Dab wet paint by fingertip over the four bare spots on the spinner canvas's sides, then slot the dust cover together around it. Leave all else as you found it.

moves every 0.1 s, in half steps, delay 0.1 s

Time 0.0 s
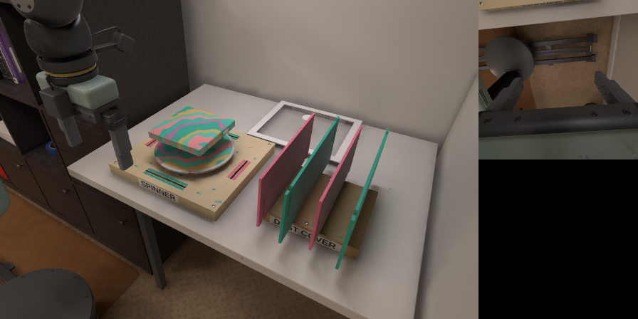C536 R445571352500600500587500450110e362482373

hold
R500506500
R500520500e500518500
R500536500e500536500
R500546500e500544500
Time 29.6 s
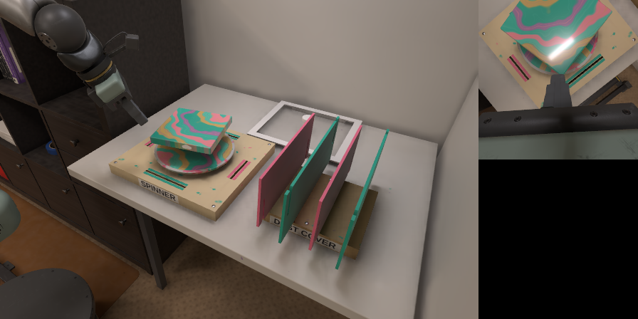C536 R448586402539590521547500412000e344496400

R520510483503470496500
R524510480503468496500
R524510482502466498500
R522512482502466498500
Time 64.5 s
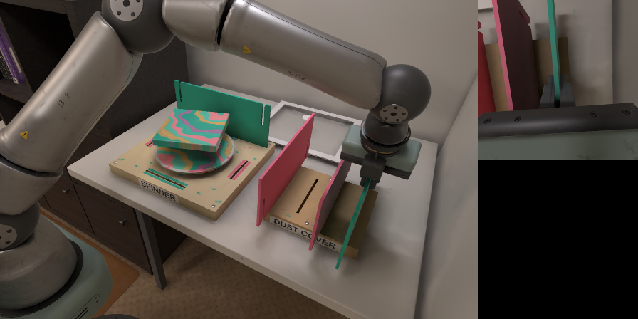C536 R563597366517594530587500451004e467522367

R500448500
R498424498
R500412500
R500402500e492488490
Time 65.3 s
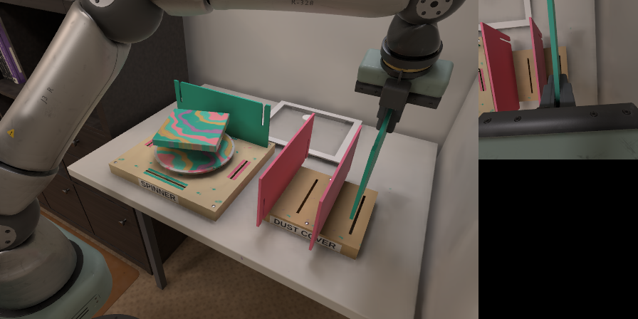C536 R561560366517594530587500451004e463516361

R442464515500472500500
R427486518500466500500
R418498520500464500500
R416502522500464500500
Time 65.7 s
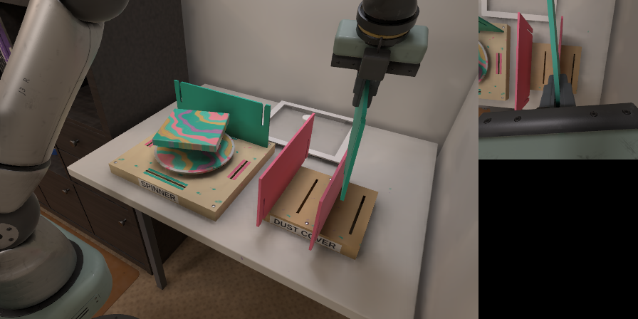C536 R546556370510594533596499473004e451508360

R414500522500464502500
R414500522500464502500
R414500522500464500500
R416500520500464500500
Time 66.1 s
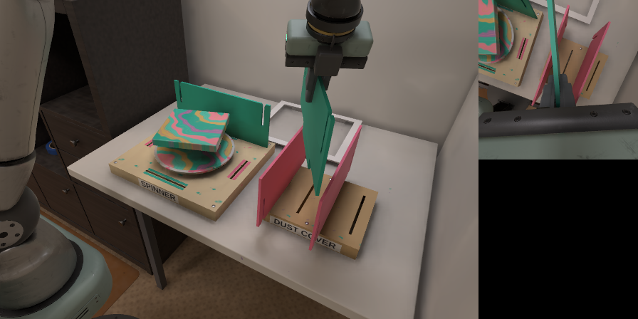C536 R527556375500594534600499501004e437500355

R414500520500464502500
R414500520500466502500
R414500520500466500500
R416500520500464500500
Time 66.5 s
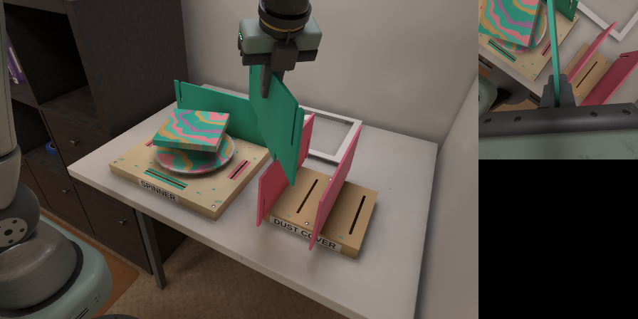C536 R508556379491594533596499527004e424495347

R416500520500464502500
R417500518500464502500
R415500518500466500500
R415500518500466500500
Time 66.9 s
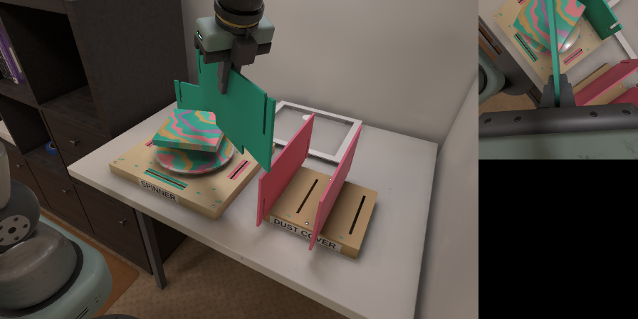C536 R490557383483594529585500552004e415493337

R417500518500464502500
R416500520500464502500
R417500518500464500500
R417500516502464500500e483502454
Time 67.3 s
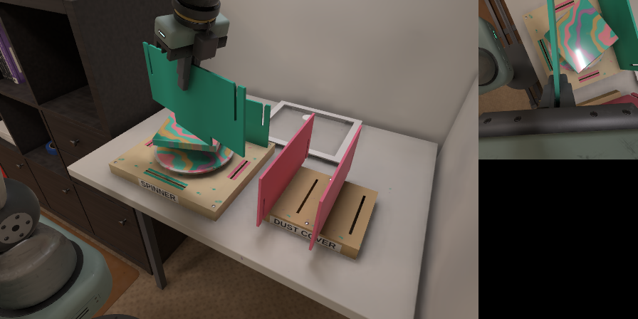C536 R471557387475594523568500573004e408493328

R421506517500466502500
R434524515500472502500
R451548511500480500500
R473570505500490500500
